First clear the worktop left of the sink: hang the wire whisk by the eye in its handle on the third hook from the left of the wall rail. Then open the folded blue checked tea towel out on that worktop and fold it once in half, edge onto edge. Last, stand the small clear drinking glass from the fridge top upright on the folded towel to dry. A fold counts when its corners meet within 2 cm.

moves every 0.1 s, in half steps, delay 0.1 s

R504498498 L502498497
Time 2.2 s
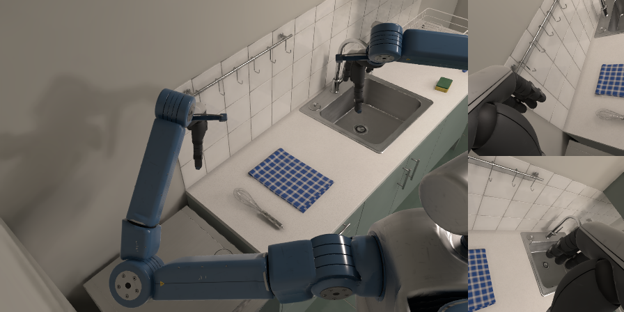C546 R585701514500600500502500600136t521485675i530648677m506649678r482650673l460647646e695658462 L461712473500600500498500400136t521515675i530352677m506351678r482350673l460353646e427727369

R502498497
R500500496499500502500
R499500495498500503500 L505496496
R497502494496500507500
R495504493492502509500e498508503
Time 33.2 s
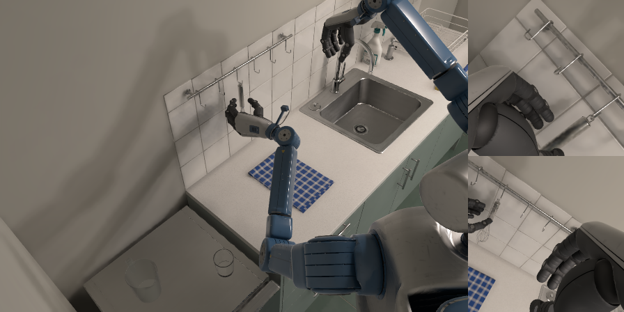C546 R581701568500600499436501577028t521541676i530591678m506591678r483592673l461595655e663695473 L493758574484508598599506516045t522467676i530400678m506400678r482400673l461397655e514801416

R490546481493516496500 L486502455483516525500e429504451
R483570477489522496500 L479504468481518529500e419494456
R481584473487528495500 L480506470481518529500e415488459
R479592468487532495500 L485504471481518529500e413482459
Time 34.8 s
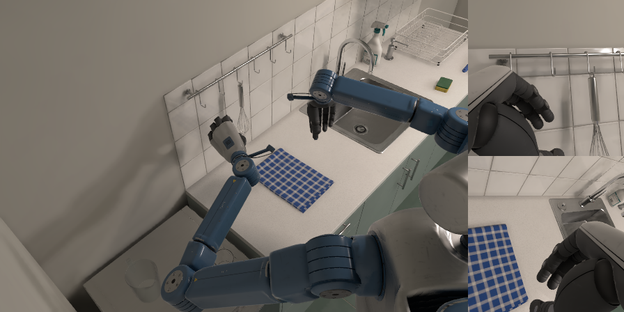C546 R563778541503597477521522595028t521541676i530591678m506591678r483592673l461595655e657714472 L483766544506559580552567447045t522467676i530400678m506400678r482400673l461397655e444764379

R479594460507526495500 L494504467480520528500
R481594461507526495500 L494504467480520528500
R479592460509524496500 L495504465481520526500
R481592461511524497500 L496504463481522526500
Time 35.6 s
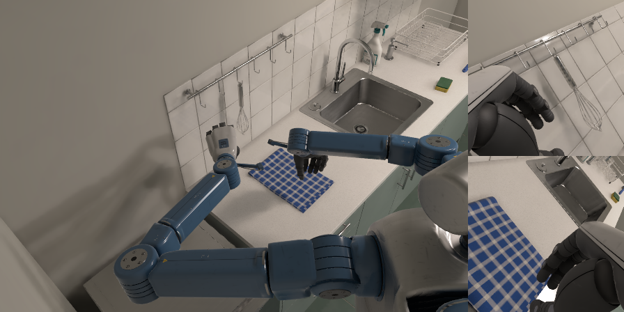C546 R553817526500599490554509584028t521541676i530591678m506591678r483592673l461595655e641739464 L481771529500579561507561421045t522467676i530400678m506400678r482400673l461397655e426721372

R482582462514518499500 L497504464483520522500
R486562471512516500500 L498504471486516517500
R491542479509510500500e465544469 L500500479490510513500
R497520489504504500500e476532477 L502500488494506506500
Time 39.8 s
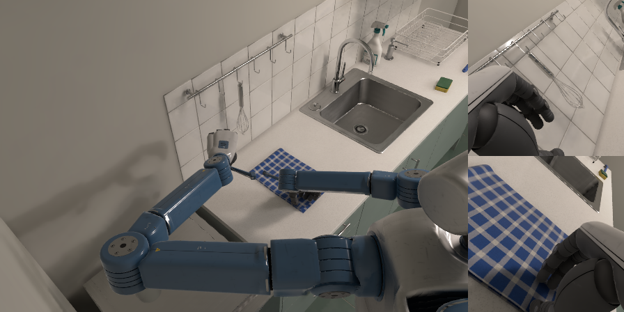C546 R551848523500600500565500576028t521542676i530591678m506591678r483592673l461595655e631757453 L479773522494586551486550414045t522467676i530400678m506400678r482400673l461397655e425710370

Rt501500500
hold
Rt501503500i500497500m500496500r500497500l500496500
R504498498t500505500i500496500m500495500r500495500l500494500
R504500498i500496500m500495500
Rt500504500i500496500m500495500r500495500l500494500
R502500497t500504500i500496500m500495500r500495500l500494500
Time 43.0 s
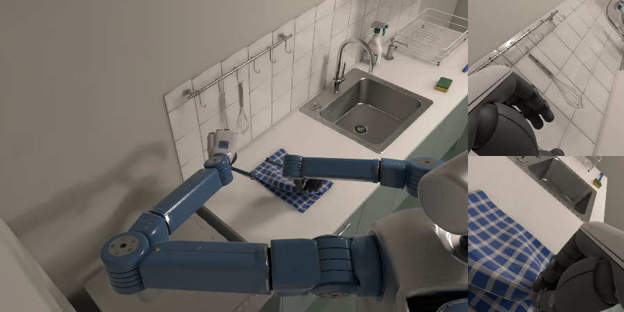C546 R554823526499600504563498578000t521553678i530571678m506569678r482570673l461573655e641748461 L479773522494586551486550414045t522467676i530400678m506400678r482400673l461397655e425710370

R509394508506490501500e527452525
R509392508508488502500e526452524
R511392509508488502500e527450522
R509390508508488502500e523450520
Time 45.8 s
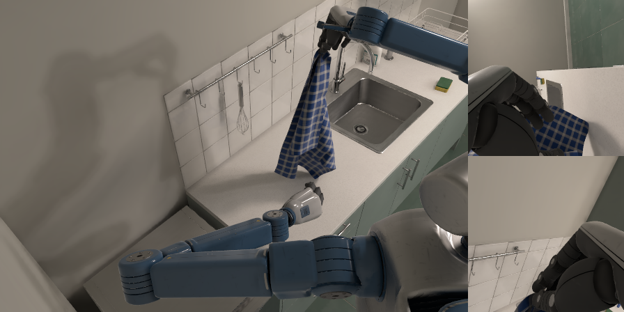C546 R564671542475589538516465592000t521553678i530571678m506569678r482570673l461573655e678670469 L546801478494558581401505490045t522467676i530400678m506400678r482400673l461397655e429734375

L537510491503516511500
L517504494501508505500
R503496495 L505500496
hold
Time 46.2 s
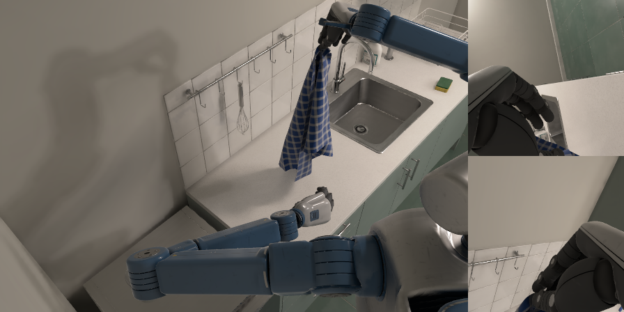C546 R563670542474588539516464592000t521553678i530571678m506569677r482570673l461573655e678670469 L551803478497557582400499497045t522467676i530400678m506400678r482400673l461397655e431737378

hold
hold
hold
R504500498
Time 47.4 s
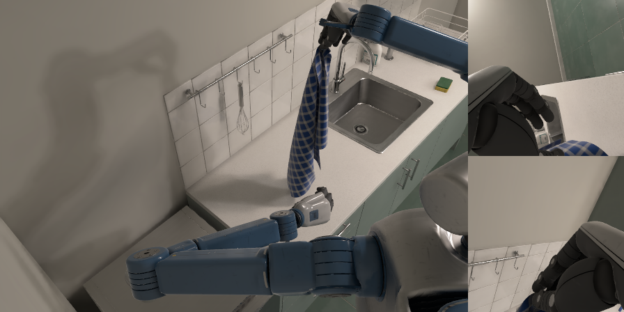C546 R564671542474588540516464592000t521553678i530571678m506569678r482570673l461573655e679671469 L551803478497557582400500497045t522467676i530400678m506400678r482400673l461397655e431737378

hold
hold
hold
hold
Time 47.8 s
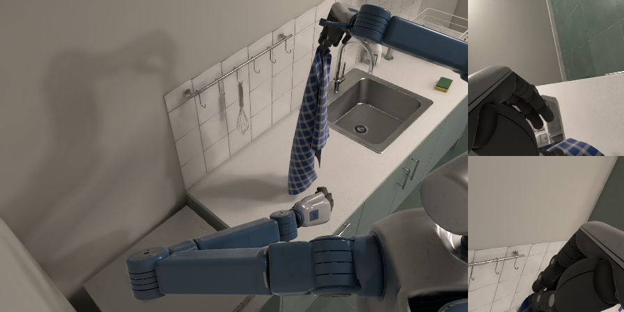C546 R564671542474588540516464592000t521553678i530571678m506569678r482570673l461573655e679671469 L551803478497557582400500497045t522467676i530400678m506400678r482400673l461397655e431737378

hold
hold
hold
hold
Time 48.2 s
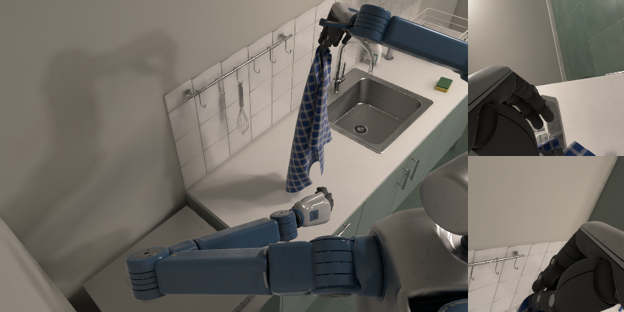C546 R564671542474588540516464592000t521553678i530571678m506569678r482570673l461573655e679671469 L551803478497557582400500497045t522467676i530400678m506400678r482400673l461397655e431737378

hold
hold
hold
hold
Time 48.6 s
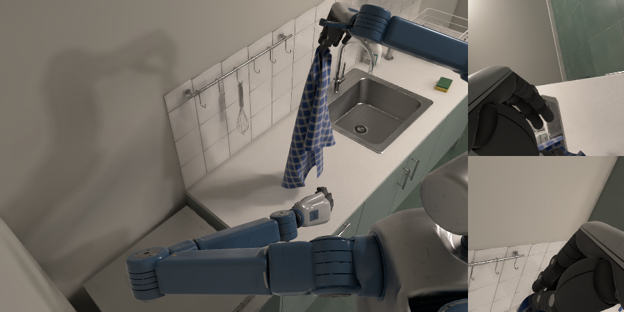C546 R564671542474588540516464592000t521553678i530571678m506569677r482570673l461573655e679671469 L551803478497557582400500497045t522467676i530400678m506400678r482400673l461397655e431737378

hold
hold
hold
hold
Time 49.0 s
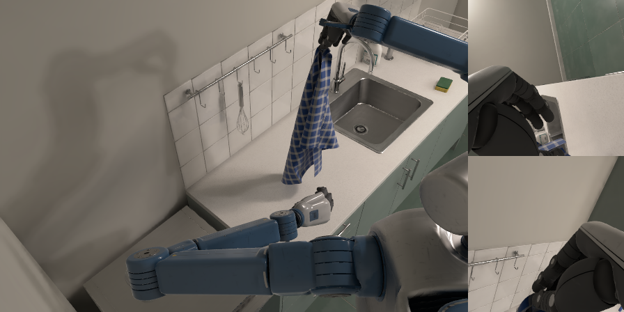C546 R564671542474588540516464592000t521553678i530571678m506569677r482570673l461573655e679671469 L551803478497557582400500497045t522467676i530400678m506400678r482400673l461397655e431737378

hold
hold
hold
hold
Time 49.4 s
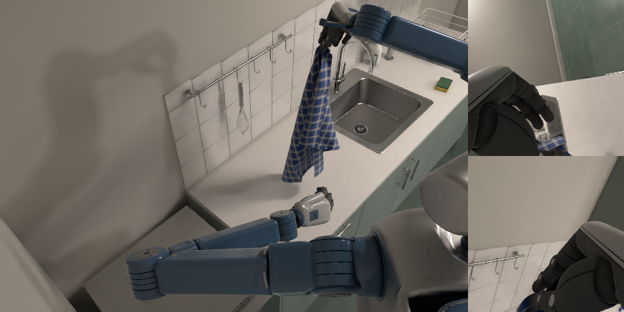C546 R564671542474588540516464592000t521553678i530571678m506569677r482570673l461573655e679671469 L551803478497557582400500497045t522467676i530400678m506400678r482400673l461397655e431737378

hold
hold
hold
hold
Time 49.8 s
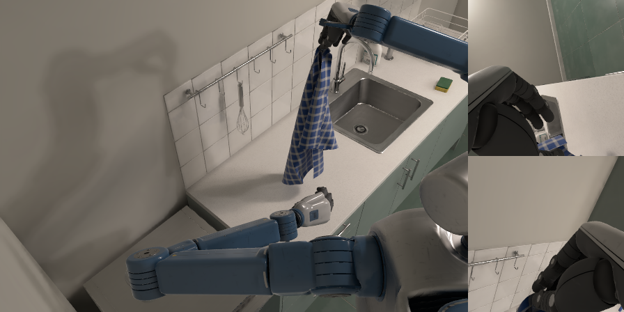C546 R564671542474588540516464592000t521553678i530571678m506569677r482570673l461573655e679671469 L551803478497557582400500497045t522467676i530400678m506400678r482400673l461397655e431737378

hold
hold
hold
hold
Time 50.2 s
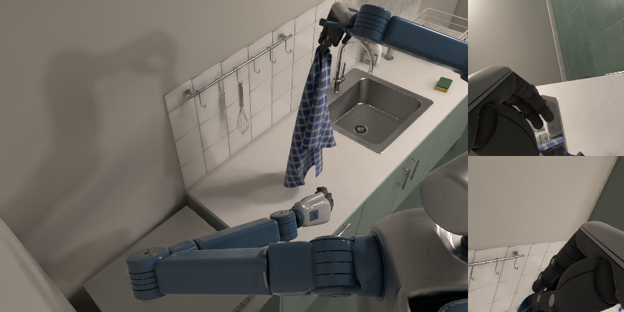C546 R564671542474588540516464592000t521553678i530571678m506569677r482570673l461573655e679671469 L551803478497557582400500497045t522467676i530400678m506400678r482400673l461397655e431737378

hold
hold
hold
hold
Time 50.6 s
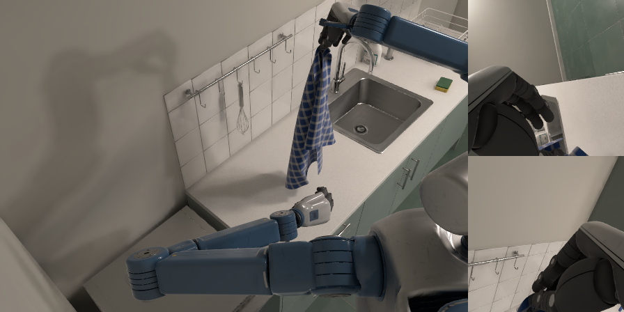C546 R564671542474588540516464592000t521553678i530571678m506569678r482570673l461573655e679671469 L551803478497557582400500497045t522467676i530400678m506400678r482400673l461397655e431737378

hold
hold
hold
hold
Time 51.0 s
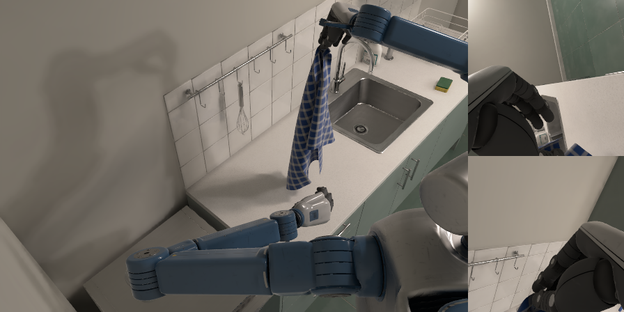C546 R564671542474588540516464592000t521553678i530571678m506569677r482570673l461573655e679671469 L551803478497557582400500497045t522467676i530400678m506400678r482400673l461397655e431737378

hold
hold
hold
hold
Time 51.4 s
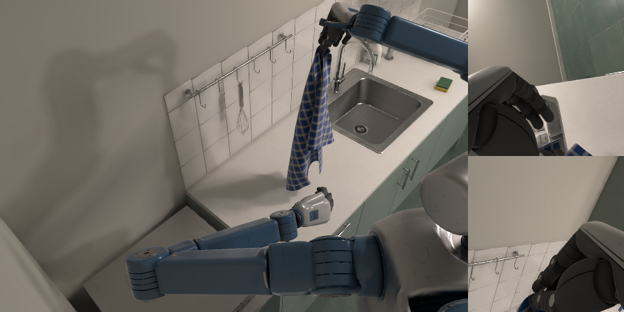C546 R564671542474588540516464592000t521553678i530571678m506569677r482570673l461573655e679671469 L551803478497557582400500497045t522467676i530400678m506400678r482400673l461397655e431737378

hold
hold
hold
hold
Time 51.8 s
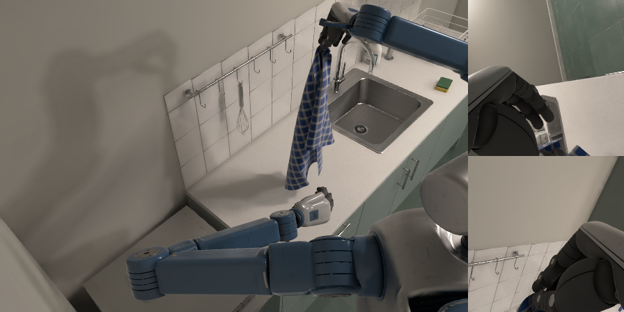C546 R564671542474588540516464592000t521553678i530571678m506569677r482570673l461573655e679671469 L551803478497557582400500497045t522467676i530400678m506400678r482400673l461397655e431737378

hold
hold
hold
hold
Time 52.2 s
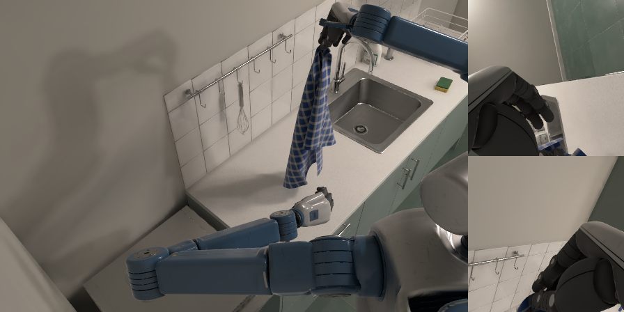C546 R564671542474588540516464592000t521553678i530571678m506569677r482570673l461573655e679671469 L551803478497557582400500497045t522467676i530400678m506400678r482400673l461397655e431737378

hold
hold
hold
hold
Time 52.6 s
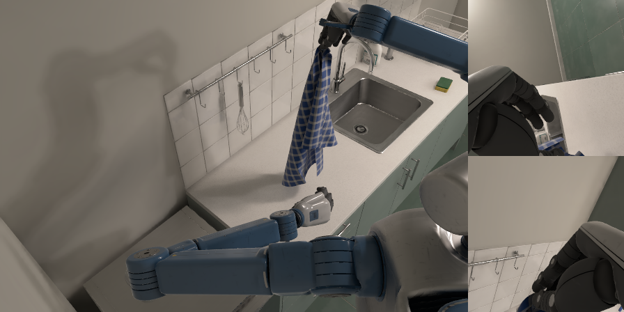C546 R564671542474588540516464592000t521553678i530571678m506569677r482570673l461573655e679671469 L551803478497557582400500497045t522467676i530400678m506400678r482400673l461397655e431737378

hold
hold
hold
hold
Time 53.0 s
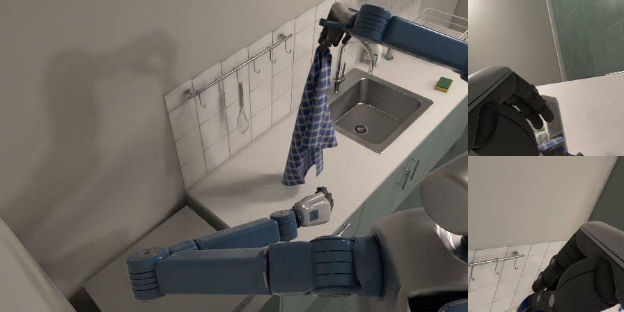C546 R564671542474588540516464592000t521553678i530571678m506569677r482570673l461573655e679671469 L551803478497557582400500497045t522467676i530400678m506400678r482400673l461397655e431737378

hold
hold
hold
hold
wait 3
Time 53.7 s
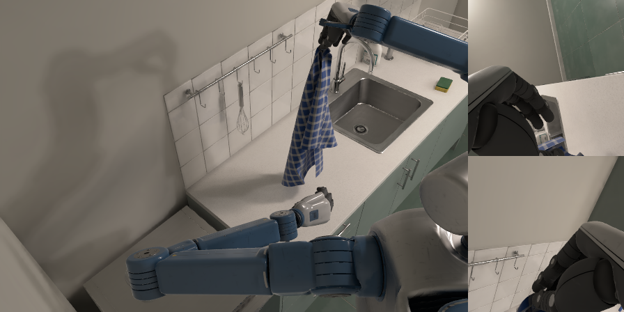C546 R564671542474588540516464592000t521553678i530571678m506569677r482570673l461573655e679671469 L551803478497557582400500497045t522467676i530400678m506400678r482400673l461397655e431737378

hold
hold
hold
hold
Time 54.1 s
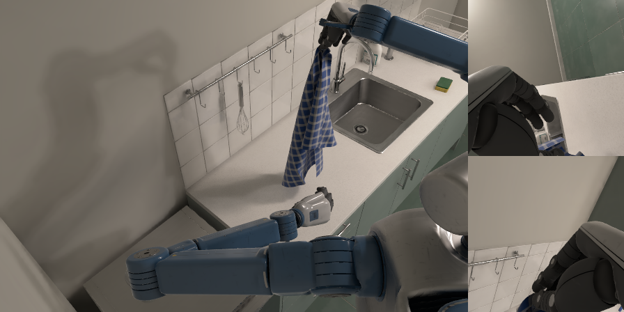C546 R564671542474588540516464592000t521553678i530571678m506569677r482570673l461573655e679671469 L551803478497557582400500497045t522467676i530400678m506400678r482400673l461397655e431737378

hold
hold
hold
hold
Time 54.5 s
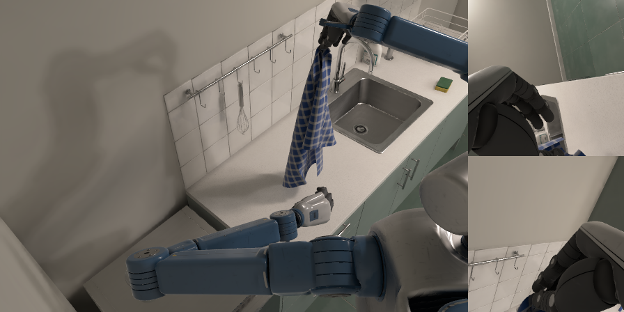C546 R564671542474588540516464592000t521553678i530571678m506569677r482570673l461573655e679671469 L551803478497557582400500497045t522467676i530400678m506400678r482400673l461397655e431737378

hold
hold
hold
hold
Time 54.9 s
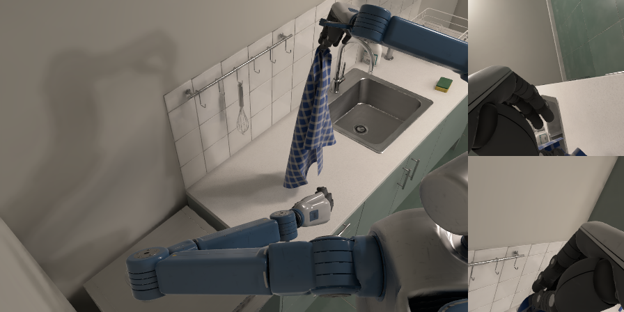C546 R564671542474588540516464592000t521553678i530571678m506569678r482570673l461573655e679671469 L551803478497557582400500497045t522467676i530400678m506400678r482400673l461397655e431737378

hold
hold
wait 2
L517498519500502500500t500497500i500503500m500503500r500503500l500503500
L531498543i500502500m500501500r500505500l500504500
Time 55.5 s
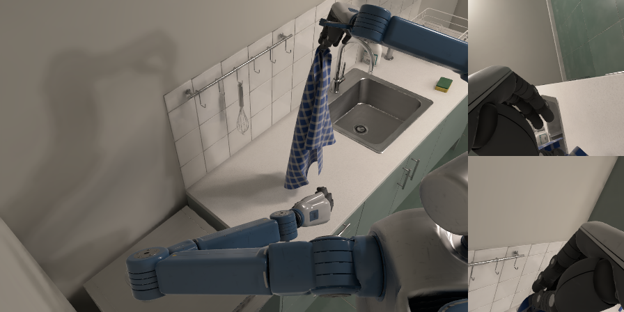C546 R564670541474588540516464592000t521553678i530571678m506569678r482570673l461573655e679671469 L552803479498557582400500497044t522466676i530401678m506401678r482400673l461397655e431738380

L542496563500502500500t501485497i499508498m500503499r500504500
L548496573498504499500t500499500i500502500m500502500r500501500
L551496577498504499500t500495499i500503499r500501500
L551496577500504500500t501486496i500508498m500505499
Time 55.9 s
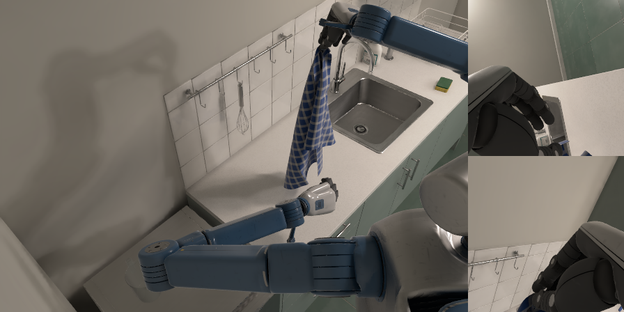C546 R564671542474588539516464592000t521553678i530571678m506569678r482570673l461573655e679671469 L560803493499558582400500499033t522459675i530405677m506403677r482404673l461401655e439747394

L550496574501504498500t499503501i500500501m500501500
L548498573501504498500t500496500i500502500m500502500e543512578
L538508575500504500500t499512503i500495502m500498501r500499500e540508571
L526520572m500499501e537508560
